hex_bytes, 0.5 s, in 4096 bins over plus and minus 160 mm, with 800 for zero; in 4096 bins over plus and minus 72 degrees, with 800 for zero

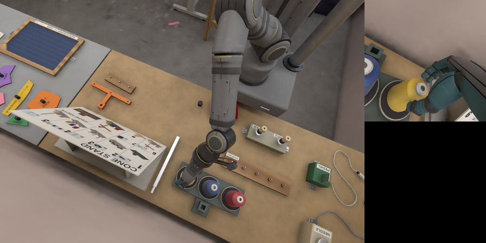R 57 651 48, 0 100 0, -73 0 -68, 50, tips 13 7 105, 18 70 106, 3 71 106. Base. Camera 761, 5 93 36, 100 -5 0

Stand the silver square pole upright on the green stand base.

6477367EF80481A9D73228007D380080082C80080083A800800800800
